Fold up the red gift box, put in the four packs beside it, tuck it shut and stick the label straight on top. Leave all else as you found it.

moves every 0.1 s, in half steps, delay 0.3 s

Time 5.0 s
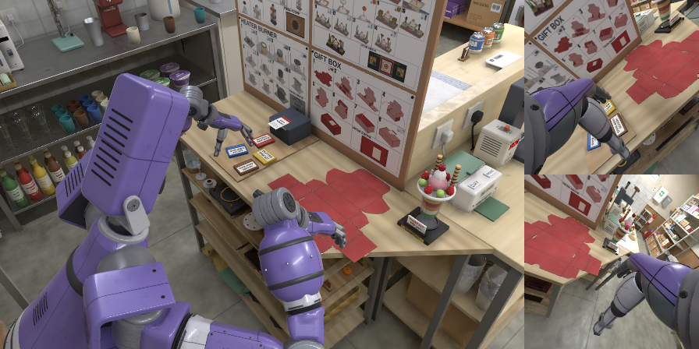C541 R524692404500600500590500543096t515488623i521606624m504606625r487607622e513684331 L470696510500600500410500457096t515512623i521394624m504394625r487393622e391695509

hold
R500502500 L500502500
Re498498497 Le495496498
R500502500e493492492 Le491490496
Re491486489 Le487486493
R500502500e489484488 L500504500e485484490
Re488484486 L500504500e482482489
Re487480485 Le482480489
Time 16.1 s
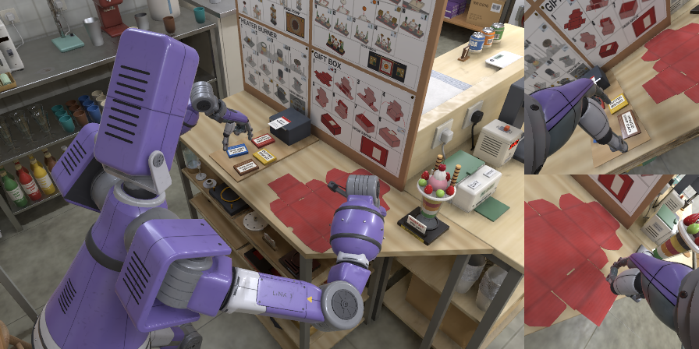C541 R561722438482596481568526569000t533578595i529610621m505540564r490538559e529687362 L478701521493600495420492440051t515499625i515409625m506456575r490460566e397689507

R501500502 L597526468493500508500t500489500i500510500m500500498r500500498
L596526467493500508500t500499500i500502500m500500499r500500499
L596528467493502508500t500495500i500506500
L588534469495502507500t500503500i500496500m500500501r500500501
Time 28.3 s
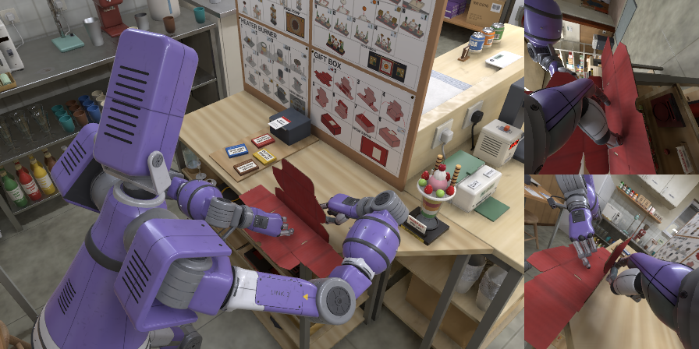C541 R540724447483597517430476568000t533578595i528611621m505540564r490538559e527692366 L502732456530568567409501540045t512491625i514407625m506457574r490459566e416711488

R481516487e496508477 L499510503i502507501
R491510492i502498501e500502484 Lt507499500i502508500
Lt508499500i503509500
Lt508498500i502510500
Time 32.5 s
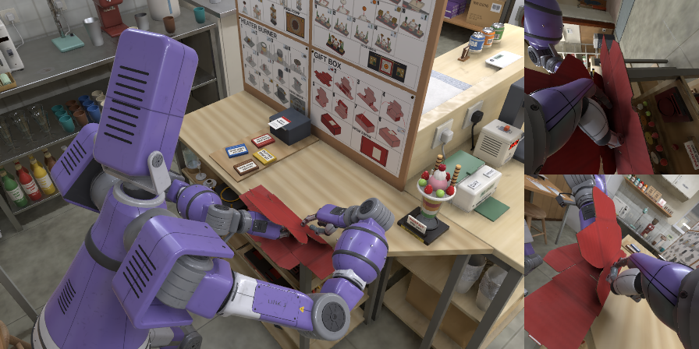C541 R535728444485598514430479568000t533578595i529610621m505540564r490538559e523699363 L502732456532563570409501541039t514490624i515417626m506457574r490460566e416711487

hold
Lt509495500i502499500
Ri502498500
Li502498500r501500500
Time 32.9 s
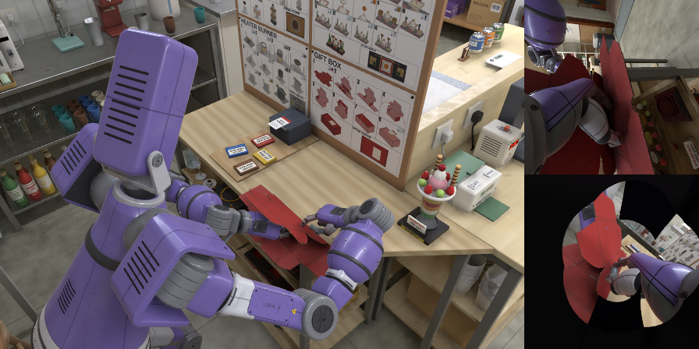C541 R535728444485598514430479568000t533578595i529610621m505540564r490538559e518704368 L502732456532563571409500540038t514490625i515416626m506457574r490460566e416712487

hold
R510500497501504502500 L500512504492500502500t509496499
R533496493505518504500i502497501 L500510504483500507500
R554500481508530507500i501497501 L503510505476500511500
R562514463510534506500i499499501 L503508505474500510500t509497500r499500500
R553528447507536505500 L502510503472500511500
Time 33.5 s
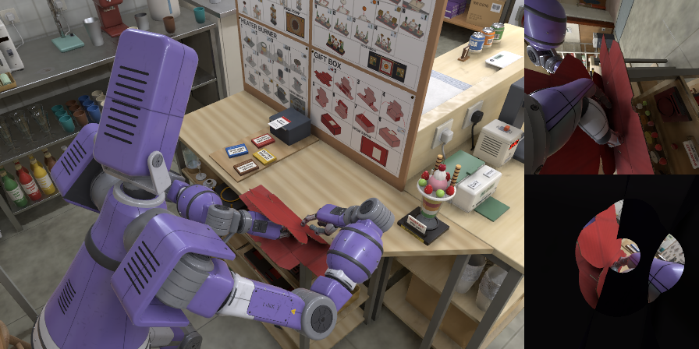C541 R536728443484598515432478570000t533578595i531609621m505540564r490538559e518704367 L502732456531565569409501540038t514489624i515416625m506457574r491460566e416711488

R531528441506536503500i499501500 L502510503473500513500
R499514453505530502500i499502499 L500510504471498514500
R461498476 L500510504473498513500
R442490507i499501500 L500510504473500513500t509497501
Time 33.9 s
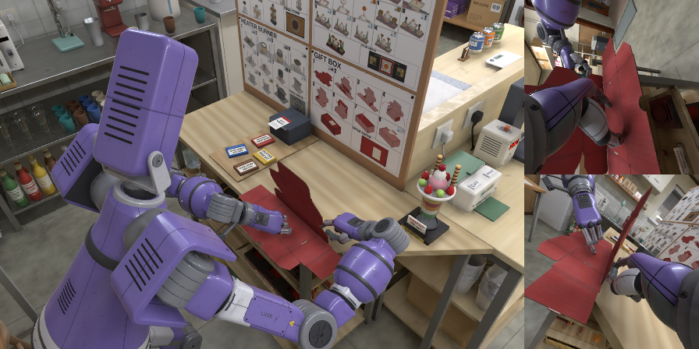C541 R547731436485596525452471583000t533578595i530608622m505540564r490538559e515708355 L502731457526578557409501541039t514490624i515416625m506457574r490460566e416709491

R446494539 L501512502473500513500
R462502551 L501512502476500511500
R481504540i501504498 Li503498500e495492507
R497504523i501504498
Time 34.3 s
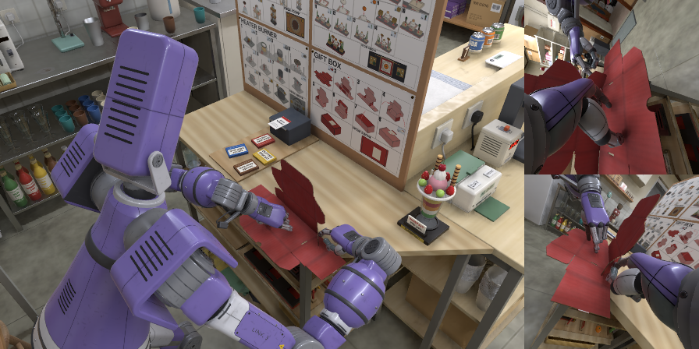C541 R539731433488595528461470587000t533578595i528607622m505540564r490538559e510712349 L503731457520589542409501540038t515490624i515416625m506457574r490460566e416706493

R503502510 L498514497497498502500t508498500
R504500495 Li502498501
R506496474i500501500
R517494453
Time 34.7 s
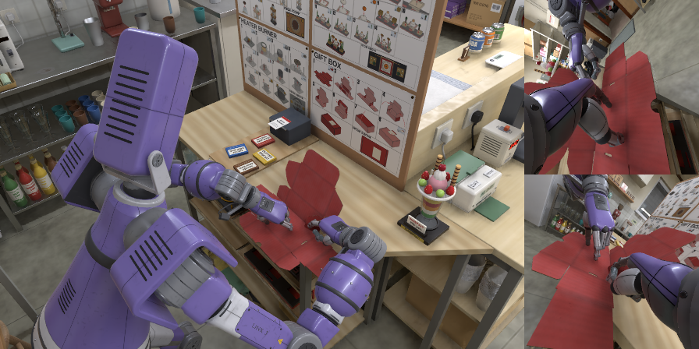C541 R536732440487595528460469587000t533578595i529610621m505540564r490538559e509713353 L503731457517592535409501540039t515490625i516416625m506457574r490460566e416705494

R537492440i499499501 Lt508499500
R534488430501508502500i499498501 L499510498499502503500i501498500
R502488418505520502500 L499496503497506504500
R463490413508530502500i500499500e425522400 L501488513497512504500
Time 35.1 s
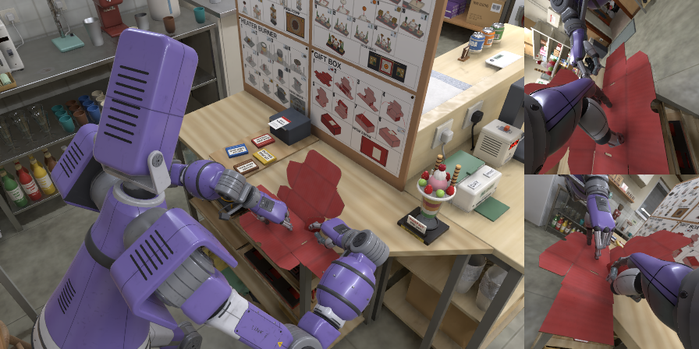C541 R538730433488595528460469587000t533578595i529612621m505540564r490538559e510711348 L503731457517592535408502540039t514490624i516416626m506457574r490460566e415705494

R441494419511534503500 L507490528498524501500
R424502439511534503500 L510496538498532501500t496501500i499501500
R407514465511532503500 L510500542497534502500t494502500
R394522484511528503500 L510498542497534502500t494502500i499502500
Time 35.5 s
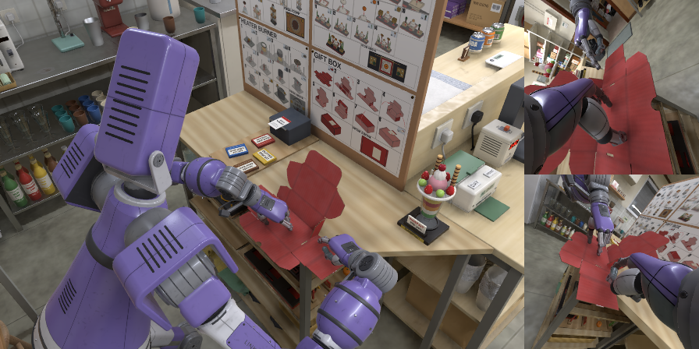C541 R537728417492594534475465590000t533578595i529610621m505540564r490538559e497714329 L503729459517593533411500546039t522489624i517414626m506457574r490460566e414701498

R392524492512526500500e347520473 L511498540497534502500
R393526494512526500500e336510487 L511502535497532499500
R395526497512528500500 L508512530497526499500t499500500
R402532509510526501500 L506518522498518501500
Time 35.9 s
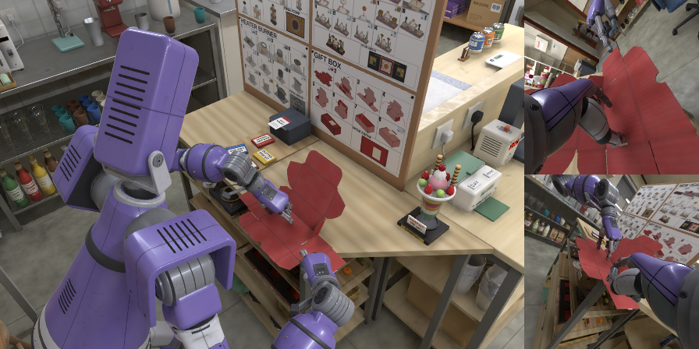C541 R518731410499590543496457590000t533578595i529610621m505540564r490538559e468719318 L505729467524594526426500567040t516491624i516416626m506457574r490460566e411694503

R415546529509522500500e380472508 L503522510
R431556545508518498500e427474500 L502522503
R446556551506516499500e462484498 L501526502
R463546544504512500500e485494502 L499526503
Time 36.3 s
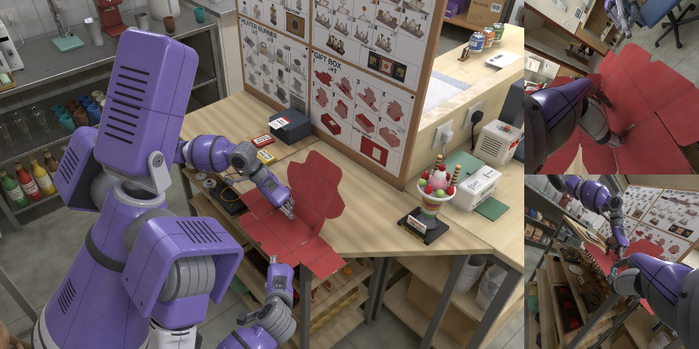C541 R497737411508587549513450586000t533578595i529610621m505540564r490538559e436716318 L507731472528594521438501578040t515491624i515416626m506457574r490460566e411692505

R475532530503506501500e495500503 Lt501499500i500499500
R487518519503504501500e502500499 L500526504
R496508509e506500494 Lt502498501
R500504504e509500492 Lt503498501
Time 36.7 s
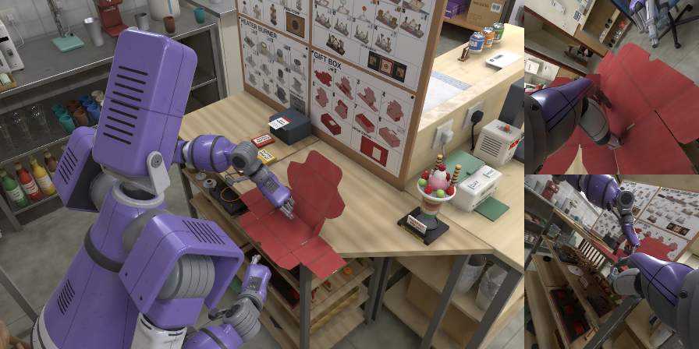C541 R486747420514584552522446582000t533578595i529610621m505540564r490538559e430714319 L507731472528594521438501578040t514492624i515417625m506457574r490460566e411692504

Li501498500
hold
hold
Lt504498500
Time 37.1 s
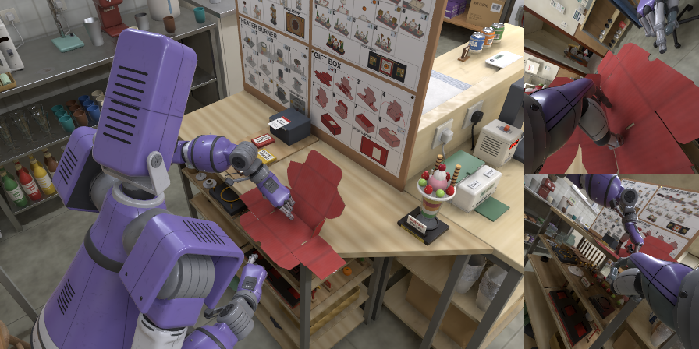C541 R485748422515584552523446581000t533578595i529610621m505540564r490538559e432714318 L507731472528594521438501578040t514491624i515416625m506457574r490460566e411692504

R504500503
R513496518e506514515 Lt504498501
R523490533e515526531 Lt504497501
R526474538496498500500e523532537
R520460532490496503500e531532535
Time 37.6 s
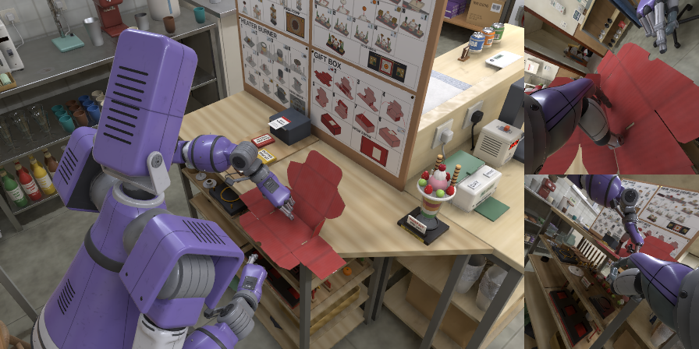C541 R486748423515584552523446581000t533578595i529610621m505540564r490538559e432715319 L507731472528594521438501578040t514491624i515416625m506457574r490460566e411692505

R519450526486490503500e560534528 Lt504497501
R525446525481484504500e590540534
R531446526478480506500i499504499e611540550 Lt505498501i501499501
R533452530475478505500i499506498e621536568 L498526501
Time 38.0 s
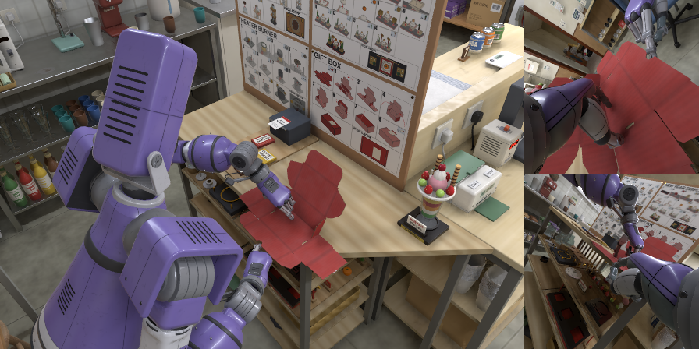C541 R490741429512587548520451585000t533578595i530607622m505540564r490538559e440721326 L507731472528594522437500578040t514491624i515415625m506457574r490460566e412692504

R537456534477478504500i498507498e628526577 Lt508497500
R542466538477480504500i498511496e623514580 Li502499500
R547480538481484504500e603502573 Lt509497500
R552494540486488503500i498513496 Li503499500
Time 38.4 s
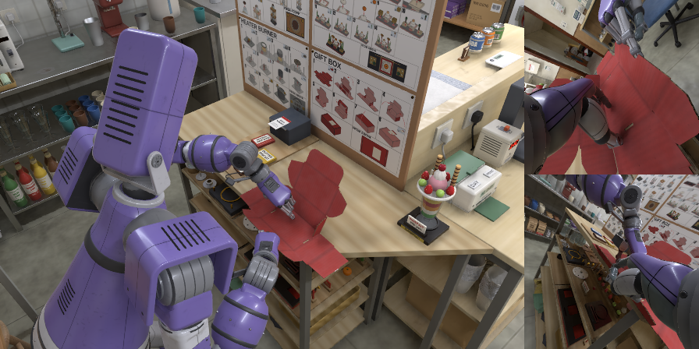C541 R495731434504594535507465593000t533578595i530602624m505540564r490538558e464728337 L508731473529593522438501578040t512491625i514415626m506457574r490460566e411692504

R546510534i497511496r500500501 Lt510496500
R539520529i496512496
R521514518i497507496 Lt511496500i503500500
R509506508i498505498 Li503501501
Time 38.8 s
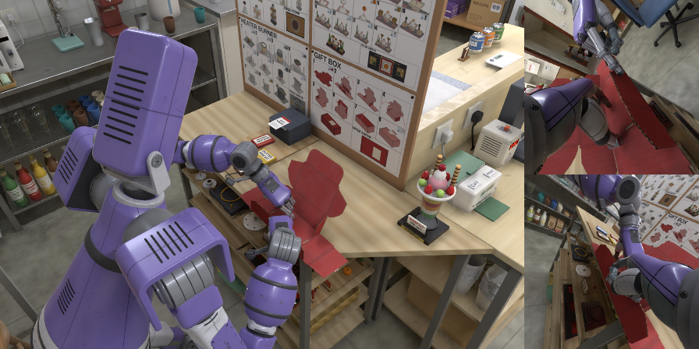C541 R504728440500597526498474597000t533578595i529611621m505540564r490538559e481728349 L508731473529593522438501578041t513491624i514415625m506457574r490460566e411692504

R504502503i499501499 Lt511496501
Ri500501499
hold
Ri500496502 Li502501500
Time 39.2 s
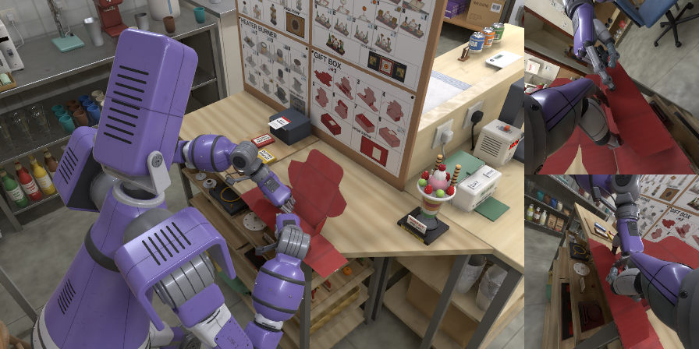C541 R507730443499597526498474597000t533578595i527617618m505540564r490538559e482728351 L508731473529593521438501578041t513491624i515415626m506457574r490460566e411692505

Ri500495503 Li502502500
Ri500494503
Ri500496502 Lt510495500
Ri500495502
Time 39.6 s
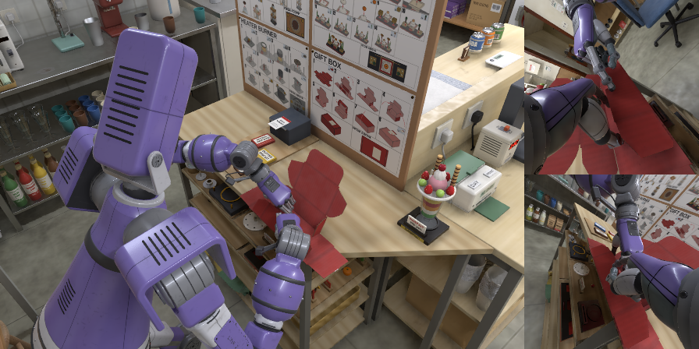C541 R507730443500597526499474597000t533578595i528616619m505540564r490538559e482728351 L508731473529593522438501578040t513491624i515415626m506457574r490460566e411692505

Ri499495502
Ri499495502 Lt509495500
R503502496i499495502
R508496470500492500500 Lt509494500i502503500
R516490438502484499500i499497501
R528496420503482501500e513480429
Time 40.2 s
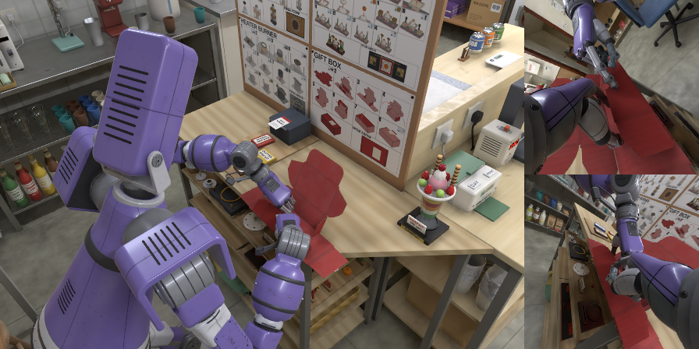C541 R507730442500597526499474597000t533578595i529610621m505540564r490538559e482728351 L508731473529593522438501578041t513491624i515415625m506457574r490460566e411692504

R541510413504480503500e507478427
R549520413504480503500i500502499r500500499e506474430
R554522417504480500500e511474441 Li502504501
R559516446503480501500
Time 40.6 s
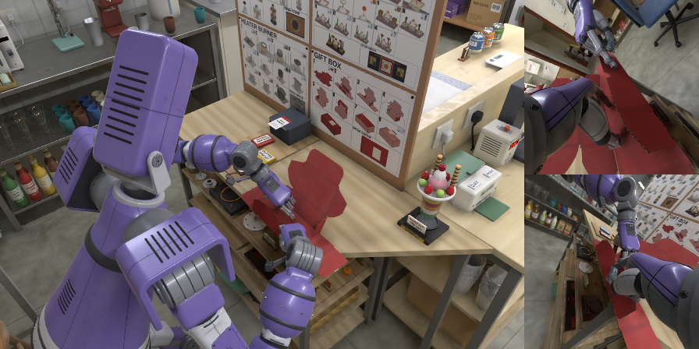C541 R512729427496596528487472595000t533578595i528607622m505540564r490538559e485724337 L508731473529593522438501578041t513491624i515415625m506457574r490460566e411692504

R558508486501478502500i500501500 Lt508493501
R545496527i500501500
R522492556500494500500 Li502504500
R488494564
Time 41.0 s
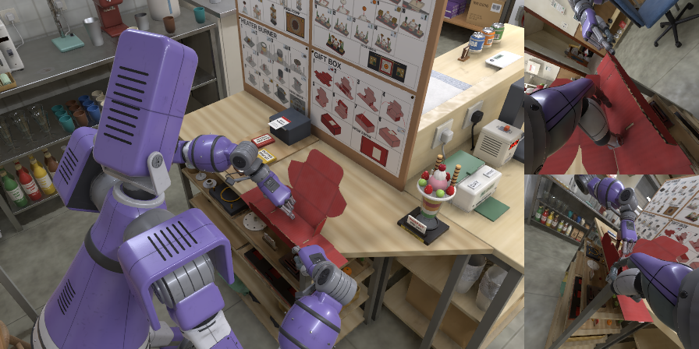C541 R523732416491595530473469591000t533578595i529609621m505540564r490538558e491719331 L508731473529593521438501578041t513491624i515415626m506457574r490460566e411692505

R462500556i500503499 Lt508492500
R462504535i500503499
R481502515
R495502503
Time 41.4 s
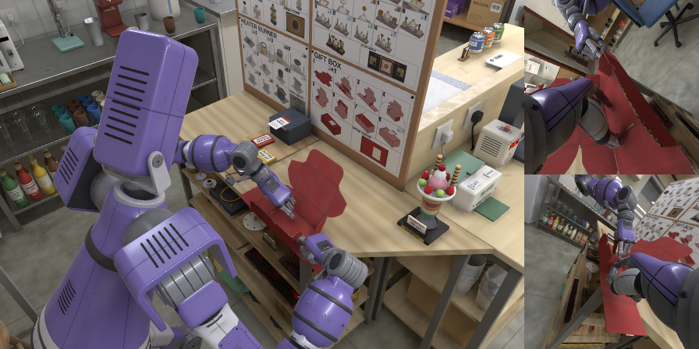C541 R522731427490595529470469590000t533578595i528609622m505540564r490538558e495720339 L508731473529593522438501578041t513491624i515415625m506457574r490460566e411692505

R502502499 Li502505500
R519500489
R541496475
R546492451501504502500i500499500 Lt507492500
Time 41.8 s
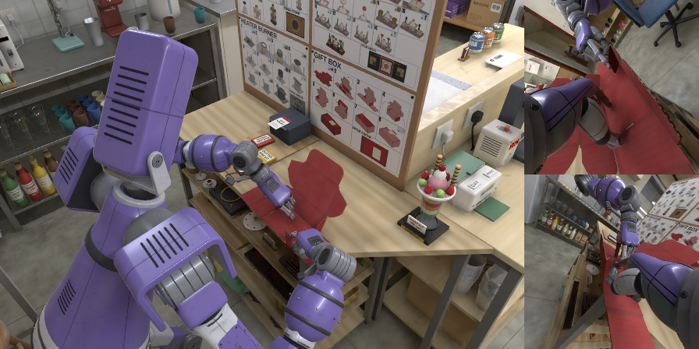C541 R520731429491595529470469590000t533578595i528611621m505540564r490538558e494721340 L508731473529593522438501578040t513491624i515415625m506457574r490460566e411692505

R536490434505508502500e486490459 Li502506500
R518496430513516502500e454502450 Lt507491500
R502502439520524503500e426512450 Li502506501
R492506445523528503500e408516455
